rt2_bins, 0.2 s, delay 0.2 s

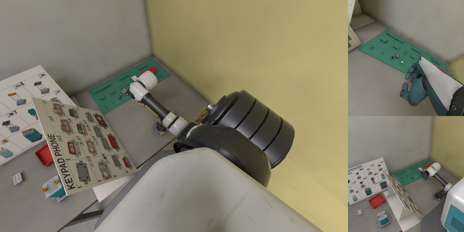R 512 -290 45, 3 16 -99, 97 -23 -1, 3, tips 18 33 106, 18 60 107, 6 43 74, -10 40 66, -21 39 60. Base. Head -50 60. Camera 34 -55 684, 32 -38 -87, -76 -64 0

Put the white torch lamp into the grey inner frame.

0 146 129 128 131 127 127 243 128 128 128 128 128 128 128 128 128 128 128 128 128 128 128 128 128 128 128 128
